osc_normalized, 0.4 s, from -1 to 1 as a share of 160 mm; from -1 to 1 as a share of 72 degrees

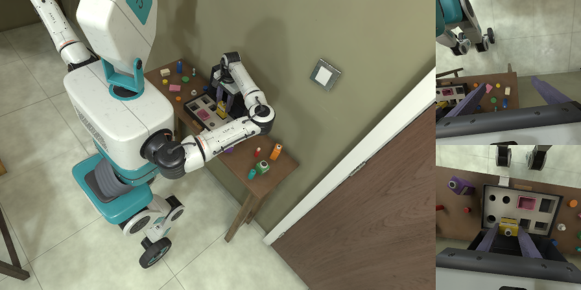R 499 -52 99, 5 0 -100, 5 100 0, 51. L 341 389 262, 0 0 -100, 0 100 0, 128. Base. Camera -204 -559 980, 48 33 -81, 71 -69 14

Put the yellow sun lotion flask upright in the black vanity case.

[-0.001, -0.007, -0.069, 0.007, -0.001, 0.000, 0.36, 0.000, 0.000, 0.000, 0.000, 0.000, 0.000, -1.00, 0.000, 0.000, 0.000]
